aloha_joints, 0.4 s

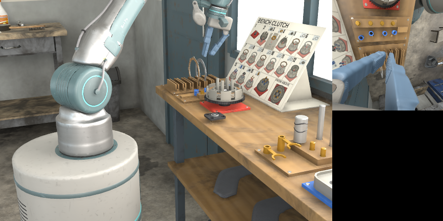R joints -18 37 69 11 84 -46, 599 231 145, -21 14 -97, -85 46 25, 7. Torso joints 84. Base. Camera -291 -1059 437, 46 83 -31, 87 -49 -3
[-0.308, 0.648, 1.199, 0.196, 1.459, -0.809, 0.08, 0.084, 0.000, 0.000, 0.000]

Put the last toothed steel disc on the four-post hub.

[-0.473, 0.692, 1.117, 0.024, 1.332, -0.889, 0.09, 0.084, 0.000, 0.000, 0.000]
